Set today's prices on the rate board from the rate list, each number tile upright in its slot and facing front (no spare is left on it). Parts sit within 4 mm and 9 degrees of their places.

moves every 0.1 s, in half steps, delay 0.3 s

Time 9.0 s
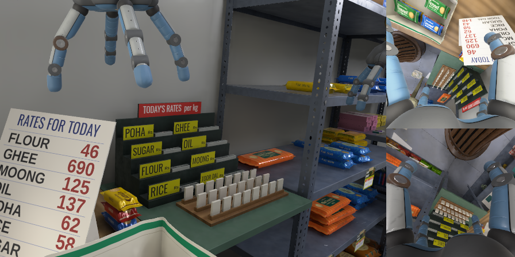C511 R641517469500600500411500454195t500390679i609500679m500609679r391500679e737452511 L470505384508599511408512463195t500610679i646500657m500390679r354500657e568454368

L500492504500502500500
L498486510502504502500
L494480516502506504500e490490494
L491474522500508506500e486486490
L489468528500510508500e484484492
L489464536502514508500e482482494
L489462540502516508500e478478491
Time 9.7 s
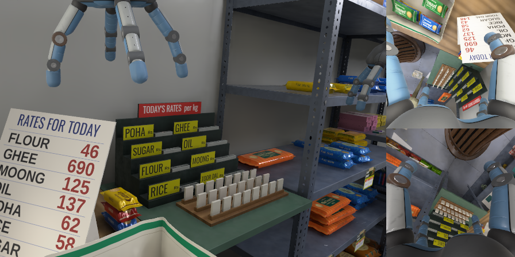C511 R641517469500600500411500454195t500390679i609500679m500609679r391500679e737452511 L469503386507599512407511465195t500610679i646500657m500390679r354500657e566453368

L491458544502516508500e476476489
L495458550502518506500e476474487
L499460552500520506500e476474487
L505464552500522506500e478472485
L513468554500524506500e478470483
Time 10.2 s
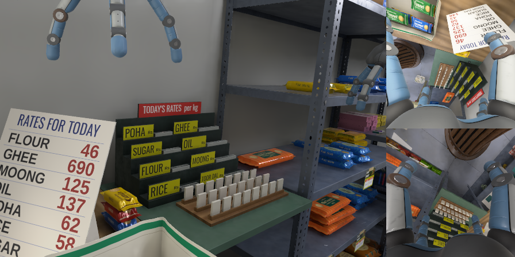C511 R641517469500600500411500454195t500390679i609500679m500609679r391500679e737451511 L464494397501599511403504478195t500610679i646500657m500390679r354500657e563448365

L519474551500524502500e478470481
L527480549500524500500e478470481
L533486545498524500500e479470479
L541494541498524498500e481468479
L547504533498524494500e483470480
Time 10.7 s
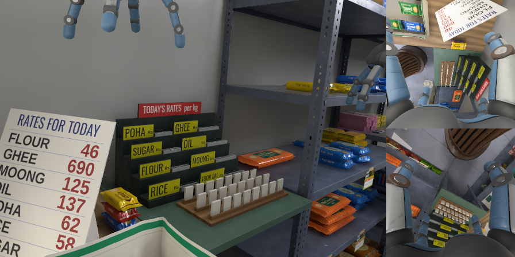C511 R641517469500600500411500454195t500390679i609500679m500609679r391500679e737452511 L466486412499600509400499499195t500610679i646500657m500390679r354500657e557442360

L551508525496522492500e483468480
L556516515494520490500e483470480
L558520509494520488500e485470480
L558522502494518488500e488474482
L558524496494516488500e490474482
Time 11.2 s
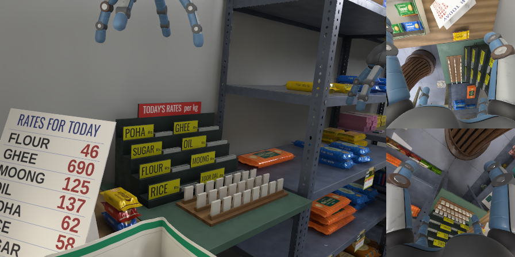C511 R641517469500600500411500454195t500390679i609500679m500609679r391500679e737452511 L476486422503600505402502522195t500610679i646500657m500390679r354500657e554435353

L556524491494512488500e490476484
L554524487494510488500e490478486
L550522485494510488500e492480490
L544520483494508488500e492482492
L538516485496506490500e494486494
